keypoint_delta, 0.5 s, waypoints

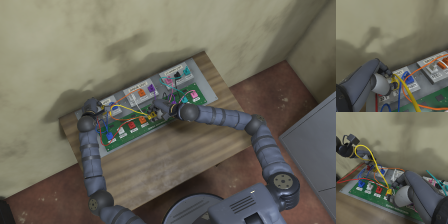R -40 1343 480, -49 83 -26, -48 0 88, 4, tips 15 33 124, 15 60 126, 7 45 62, -10 43 55, -22 42 50. L -267 1411 545, 33 92 21, 48 3 -88, 3, tips 16 -34 124, 16 -59 125, 7 -45 63, -10 -43 56, -22 -42 51. Base. Camera 1489, 2 94 35, 100 -3 0

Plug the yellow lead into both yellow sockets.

R500500500498500504502500496t502517494i503481493m500500500r500500500l501499500 L500512497498499506502499498t503466484i507534482m500500500r500500500l500500500 B500500500
